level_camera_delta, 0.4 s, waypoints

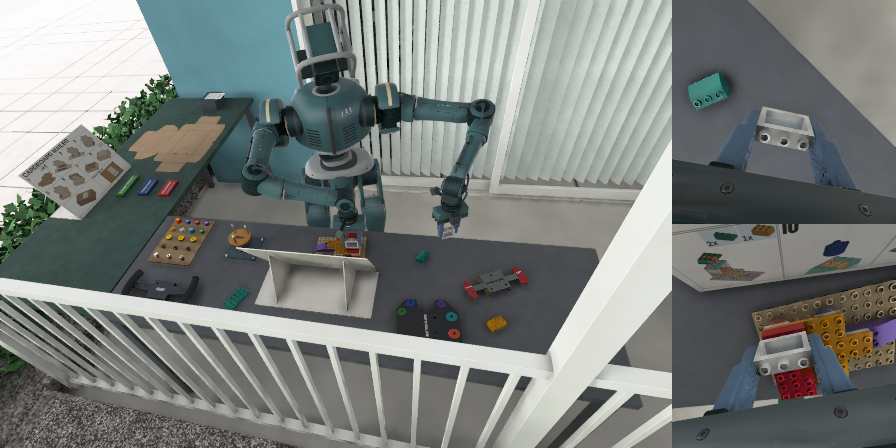R -76 1035 921, 0 100 0, -99 0 11, 47. L 269 1037 935, -1 100 0, 96 1 27, 47. Base. Camera 1129, -9 71 70, 99 13 0

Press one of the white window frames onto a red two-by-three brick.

R500508500500500500490 L500500501500500500490 B500501499
